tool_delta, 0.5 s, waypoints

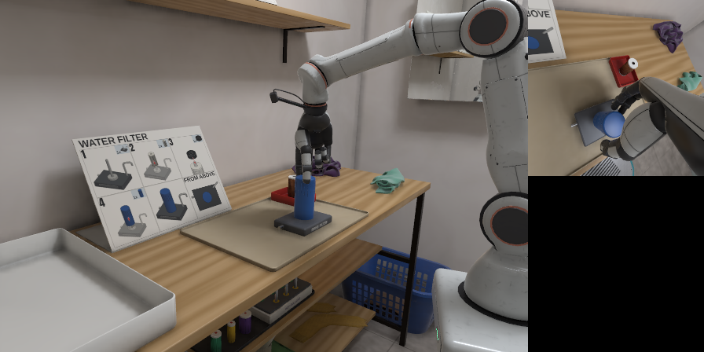R 124 278 1048, 0 92 -40, 5 39 92, 73, tips 22 19 177, 34 113 178, 9 114 178, -14 57 94, -30 56 84. Base. Camera 1240, 0 25 97, 100 -2 0

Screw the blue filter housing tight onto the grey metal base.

R503499500499462408501t500499500i500500500m500500500l500500501 B500500500
